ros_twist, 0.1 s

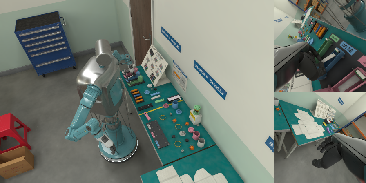R 287 -521 331, 1 0 -100, 91 -42 1, 38, tips 15 20 125, 21 73 125, 4 73 125. L 88 521 55, 20 15 -97, -61 79 0, 1, tips 17 -34 106, 19 -57 108, 7 -44 65. Base. Camera 740 -1075 1536, -26 65 -71, 95 30 -7

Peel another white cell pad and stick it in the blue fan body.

right_twist: {linear: {x: 0.000, y: 0.000, z: 0.000}, angular: {x: 0.00, y: 0.00, z: 0.00}}
right_gripper: {position: 0.038}
right_thumb: {thumb_x: 0.000, thumb_y: 0.000, thumb_z: 0.000}
right_index: {index_x: 0.000, index_y: 0.000, index_z: 0.000}
right_middle: {middle_x: 0.000, middle_y: 0.000, middle_z: 0.000}
left_twist: {linear: {x: 0.000, y: 0.000, z: 0.000}, angular: {x: 0.00, y: 0.00, z: 0.00}}
left_gripper: {position: 0.000}
left_thumb: {thumb_x: 0.000, thumb_y: 0.000, thumb_z: 0.000}
left_index: {index_x: 0.000, index_y: 0.000, index_z: 0.000}
left_middle: {middle_x: 0.000, middle_y: 0.000, middle_z: 0.000}
cmd_vel: {linear: {x: 0.000, y: 0.000}, angular: {z: 0.00}}
